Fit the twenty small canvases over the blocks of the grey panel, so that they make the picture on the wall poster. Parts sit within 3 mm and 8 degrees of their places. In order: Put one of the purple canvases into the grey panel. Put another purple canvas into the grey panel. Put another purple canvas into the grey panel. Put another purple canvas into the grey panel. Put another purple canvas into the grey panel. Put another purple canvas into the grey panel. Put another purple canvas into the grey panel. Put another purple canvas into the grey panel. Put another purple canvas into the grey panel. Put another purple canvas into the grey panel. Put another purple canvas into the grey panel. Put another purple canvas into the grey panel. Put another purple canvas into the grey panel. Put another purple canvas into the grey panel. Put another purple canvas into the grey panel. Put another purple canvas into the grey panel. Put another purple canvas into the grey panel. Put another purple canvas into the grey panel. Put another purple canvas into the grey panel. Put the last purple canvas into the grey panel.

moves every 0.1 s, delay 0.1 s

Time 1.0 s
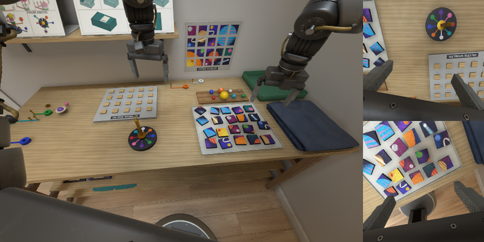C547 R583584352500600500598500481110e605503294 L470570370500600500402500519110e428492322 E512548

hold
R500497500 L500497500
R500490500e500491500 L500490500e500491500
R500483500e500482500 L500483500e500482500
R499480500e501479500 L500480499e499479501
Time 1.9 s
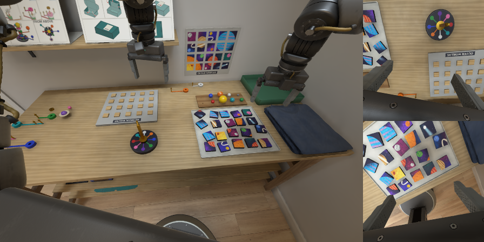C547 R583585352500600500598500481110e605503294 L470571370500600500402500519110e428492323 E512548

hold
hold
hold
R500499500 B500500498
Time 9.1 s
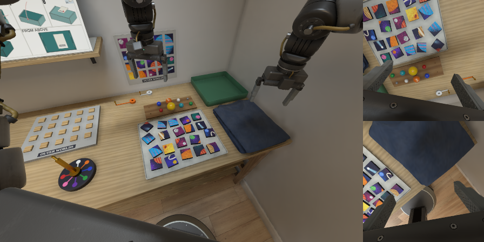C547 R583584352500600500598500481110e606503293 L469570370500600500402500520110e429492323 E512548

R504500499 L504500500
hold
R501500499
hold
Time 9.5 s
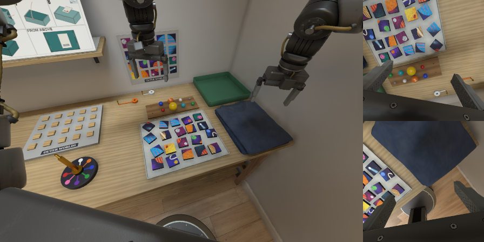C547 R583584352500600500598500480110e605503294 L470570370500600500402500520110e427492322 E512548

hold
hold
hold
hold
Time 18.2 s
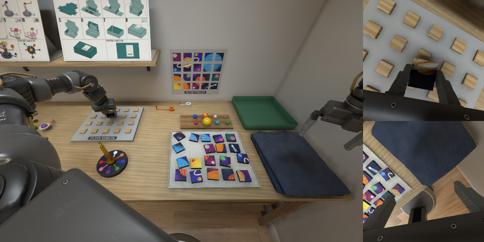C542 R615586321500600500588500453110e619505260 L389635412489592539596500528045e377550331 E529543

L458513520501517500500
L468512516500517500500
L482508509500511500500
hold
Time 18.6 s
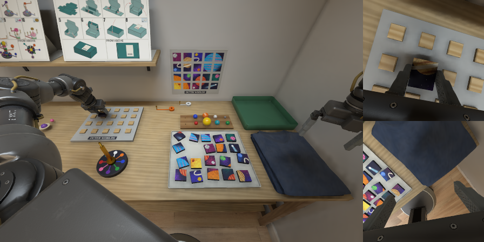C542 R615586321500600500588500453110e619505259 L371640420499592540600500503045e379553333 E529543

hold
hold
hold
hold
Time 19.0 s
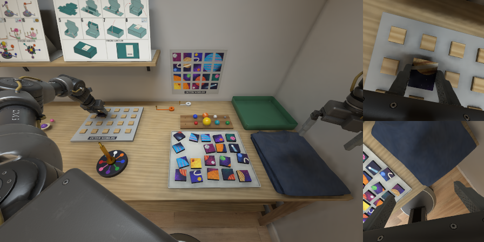C542 R615586321500600500588500453110e619505260 L370640420500591541600500502045e380554334 E529543

L500502500500501500500
L500503499
L500506499
L500508499
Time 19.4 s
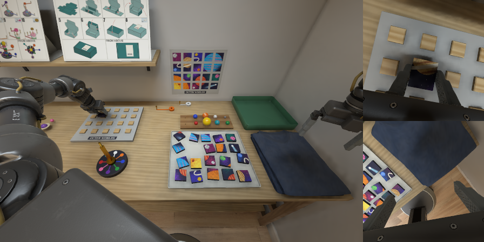C542 R615586321500600500588500453110e619505259 L370641420500591541600500501045e380554334 E529543

L500509500
L500508500500500500511
hold
L500503500
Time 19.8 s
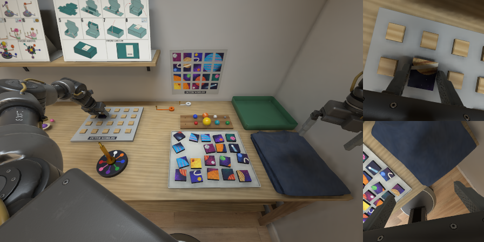C542 R615586321500600500588500453110e619505260 L370644420500591541600500501051e380556334 E529543

hold
hold
hold
hold
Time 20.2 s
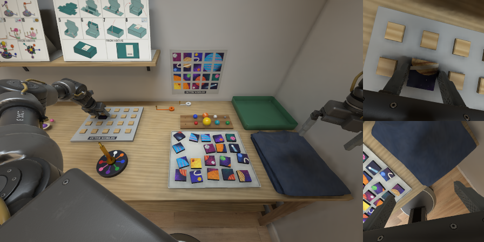C542 R615586321500600500588500453110e619505259 L370645420500591540600500501056e381556335 E529543

L500486500
L503474498
L518471491498500500500
L535478482495500500500
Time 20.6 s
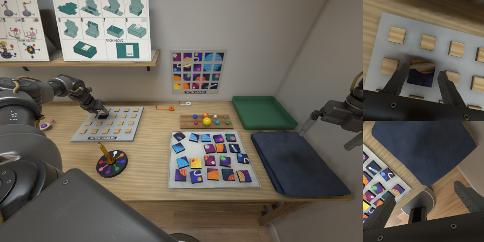C542 R615586321500600500588500453110e619505259 L371639419500591540600500501056e379554333 E529543

L547484477494501500500
L551489474493501500500
L553492473493501500500
L554494473493501500500
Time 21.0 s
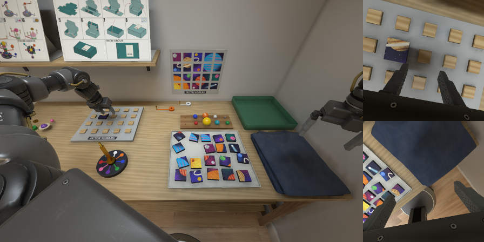C542 R615586321500600500588500453110e619505259 L389632410500594533600500500056e376550330 E529543

L555495472493501500500
L555497472493500500500
L555498472493500500500e514492513
L555499472493501500500e518491516
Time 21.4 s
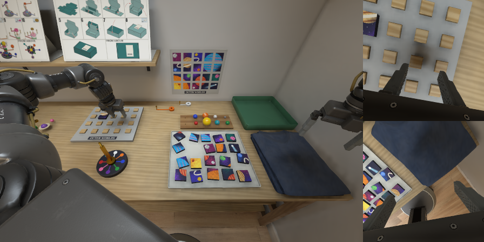C542 R615586321500600500588500453110e619505260 L407631401500597526600500500056e378549332 E529543

L555500472493501500500e523490519
L555500472493501500500
L554500472493500500500
L554501472493500500500
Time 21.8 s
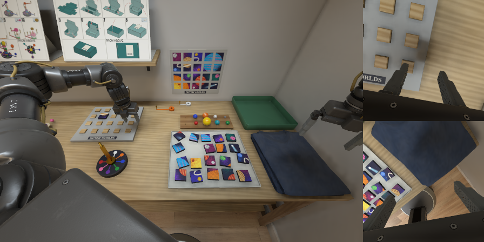C542 R615586321500600500588500453110e619505259 L432630389500599517600500499056e386545339 E529543

L554502472493501500500
L554502472493501499500e538494521
L554502472493501499500e542489520
L554502473493501500500e544488519
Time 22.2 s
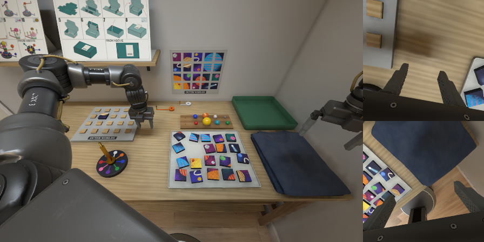C542 R615586321500600500588500453110e619505259 L453631378500600508600500498056e400543348 E529543

L554503472494501500500e545492517
L553504473495500500500
L553504473
L554504474
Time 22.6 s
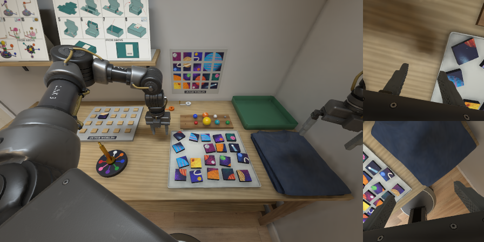C542 R615586321500600500588500453110e619504259 L475632367500600500600500497056e417539355 E529543

L553505474
L553506475
L553506475e553504504
L553507475e557503500
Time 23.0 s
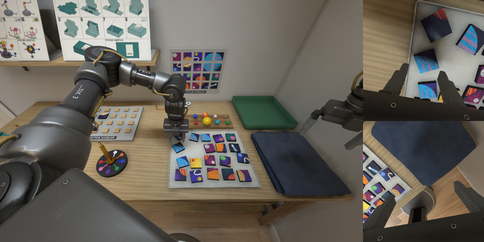C542 R615586321500600500588500453110e619504259 L496634357500600500600500497056e438541359 E529543

L554508474
L552510474
L553511475
L549512476
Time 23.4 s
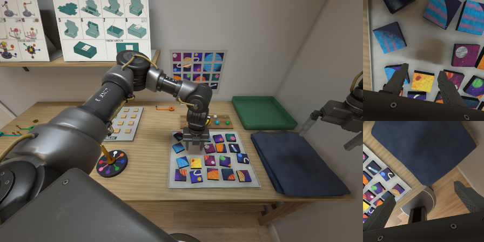C542 R615586321500600500588500453110e619505260 L517638347500600500600500497056e460544358 E529543

L543512479
L534512483
L519508491
L507503496
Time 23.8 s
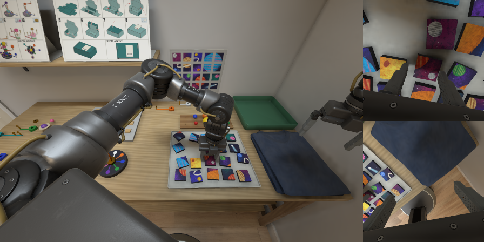C542 R615586321500600500588500453110e619505260 L533643339500600500600500497056e478549354 E529543

hold
hold
hold
L500505500
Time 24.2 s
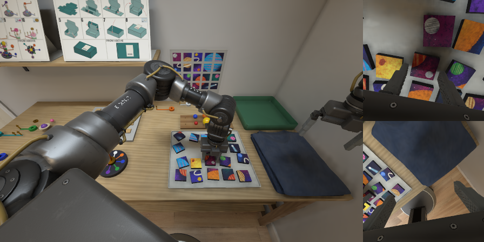C542 R615586321500600500588500453110e619505259 L534643339500600500600500497056e480550353 E529543

L500511501
L499514501
L499512501
L500510500
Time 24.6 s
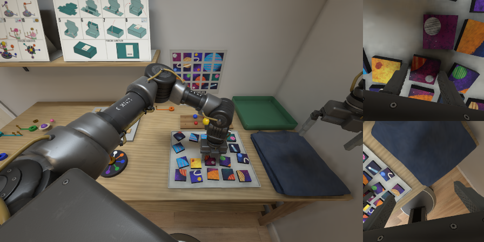C542 R615586321500600500588500453110e619505260 L534646339500600500600500497056e480552353 E529543

L501507499e504501500
Le503499500
L500500500
hold
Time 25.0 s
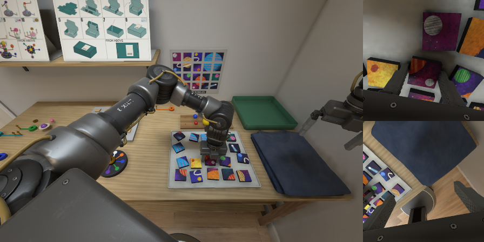C542 R615586321500600500588500453110e619505259 L534649339500600500600500497056e481553353 E529543

L499500500500500500487
hold
hold
hold
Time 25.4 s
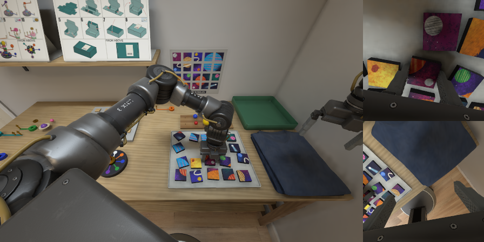C542 R615586321500600500588500453110e619505259 L534649339500600500600500497049e481553353 E529543

hold
hold
L500486500
L497474501500501500496
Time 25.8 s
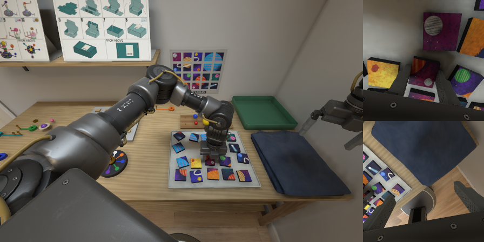C542 R615586321500600500588500453110e619505259 L534649339500600500600500497046e481553353 E529543

L483470506500506500500
L465476511500511500500
L451482516500515500500
L447486517500516500500
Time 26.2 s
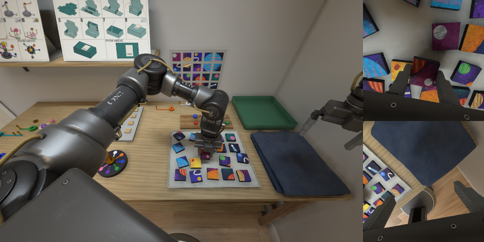C542 R615586321500600500588500453110e619505260 L525638342500600500599500487045e473546355 E529543

L445488518500516501500e446486509
L446490517500516501500e447487505
L445492518500516501500e442489503
L445495517499515500500e443493499
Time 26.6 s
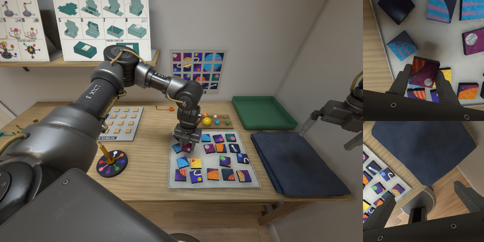C542 R615586321500600500588500453110e619505260 L504634349500600501594500466045e452540359 E529543

L444495518499515500500
L444496518500516500500
L445496517500516501500
L445497517500516501500
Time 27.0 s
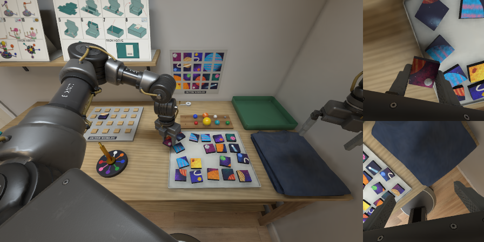C542 R615586321500600500588500453110e619505259 L481632356501600500584500446045e429539357 E529543

L444498518500516500500
L444499518500515500500e449501481
L444499518500516500500
L445500518500516500500
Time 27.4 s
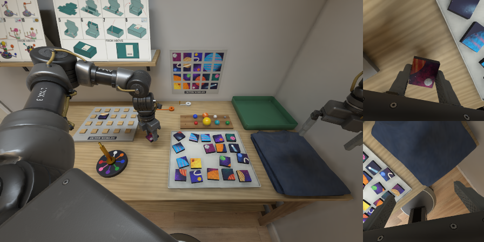C542 R615586321500600500588500453110e619505259 L459632363500600500571499430045e407539351 E529543

L445501518501516500500
L444502518501516501500
L445502517500516501500
L444503518500516501500
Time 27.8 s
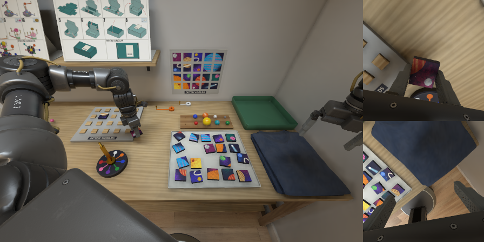C542 R615586321500600500588500453110e619505260 L437632370500600500554500416045e390542341 E529543

L445504518500516500500e475507480
L445505518501516500500e478505481
L446506518501516500500
L446508518501516501500
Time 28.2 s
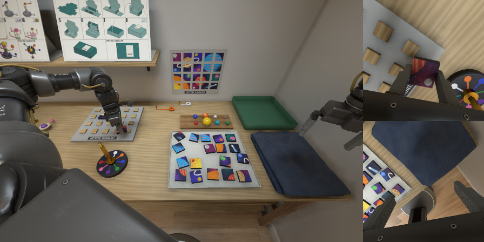C542 R615586321500600500588500453110e619505259 L418634376501600500537499407045e380545333 E529543

L446510517500516501500
L448512517500516501500
L455513515500516501500
L465512512501515501500
